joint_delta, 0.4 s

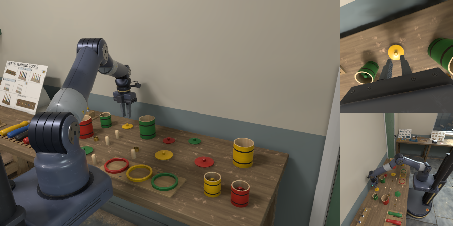R joints -22 68 44 0 69 22, 641 237 873, -1 0 -100, 0 -100 0, 25. Torso joints 530. Base. Camera -388 -658 1432, 79 49 -38, 51 -86 -4

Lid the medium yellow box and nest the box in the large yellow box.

R499504503499493501500 B500500500
